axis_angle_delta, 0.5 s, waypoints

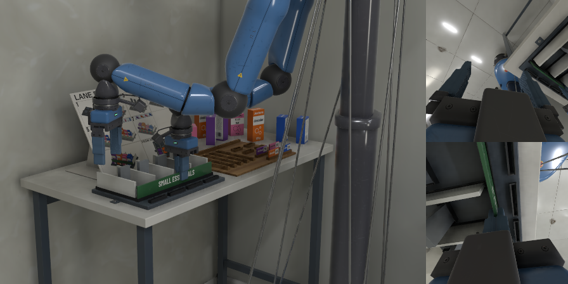R 391 23 37, -1 -2 -100, -91 41 0, 4. L 495 328 176, 0 0 -100, 0 -100 0, 94. Base. Camera -195 1865 640, 25 -94 -25, -97 -26 0

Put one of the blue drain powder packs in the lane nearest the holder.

right position: 0.0 0.0 0.4; gripper: 1.8
left position: -0.1 0.0 0.0
base: 0.0 0.0 0.0
